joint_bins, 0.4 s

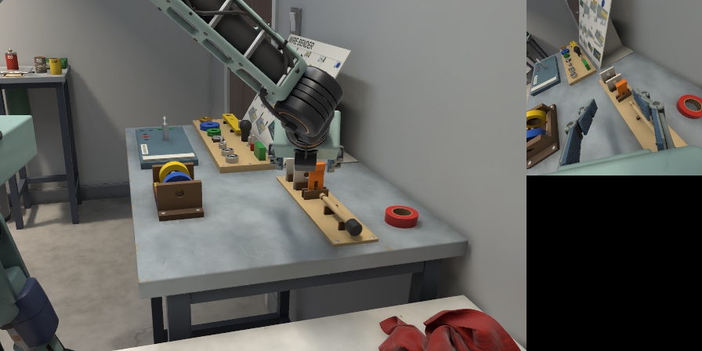R joints 41 58 34 85 31 57 60, 606 48 102, 13 81 -57, 99 -16 0, 80. Torso joints 429. Base. Camera 470 -800 392, 7 94 -35, 100 -6 2

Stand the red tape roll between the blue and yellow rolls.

110 157 120 63 133 138 153 148 128 128 128 128
